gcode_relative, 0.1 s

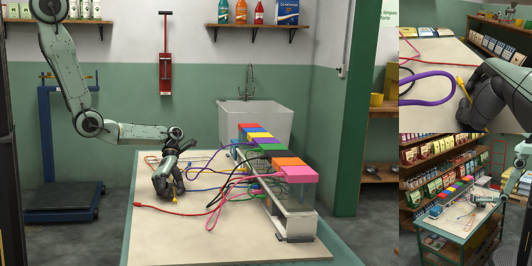R 466 -158 11, 20 -44 -87, -86 -50 5, 10, tips 23 36 129, 23 77 130, 8 53 89, -14 48 79. Base. Camera 31 -1440 595, 37 90 -24, 93 -37 2

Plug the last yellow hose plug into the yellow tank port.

G91 G1 X0.0 Y0.0 Z0.0 A0.0 B0.0 C0.0 S12.0
